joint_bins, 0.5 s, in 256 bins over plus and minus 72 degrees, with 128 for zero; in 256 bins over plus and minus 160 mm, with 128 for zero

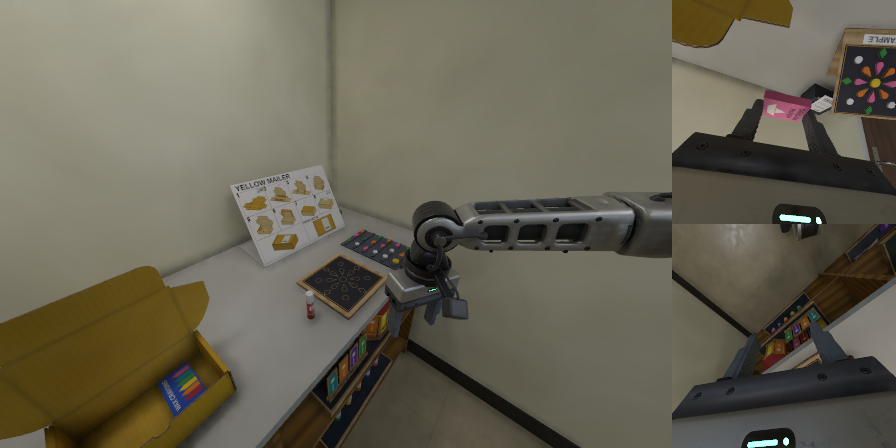R joints 109 67 -114 126 -87 81 -123, 352 -260 918, 1 0 -100, 0 100 0, 70. L joints 120 80 -101 121 70 -97 76, 421 417 1059, 42 36 -83, -64 76 1, 55. Torso joints 379. Base. Camera 126 -29 1281, 84 -29 -47, -32 -95 0

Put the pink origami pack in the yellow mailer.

128 128 128 128 128 128 128 163 136 95 127 141 150 121 169 119 127 128 128 128
